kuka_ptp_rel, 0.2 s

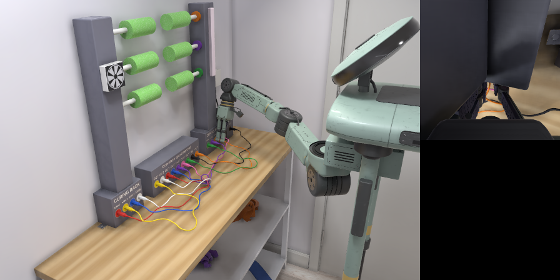R joints 56 98 -78 39 107 -107 -12, 785 -322 61, 3 35 -93, 2 -94 -35, 11. Torso joints 579. Base. Camera 25 1091 753, 46 -79 -40, -87 -49 -3

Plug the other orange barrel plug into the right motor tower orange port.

PTP_REL {A1 -0.36, A2 -0.06, A3 0.12, A4 -0.51, A5 -0.28, A6 0.59, A7 -0.14}
GRIP(0.4)
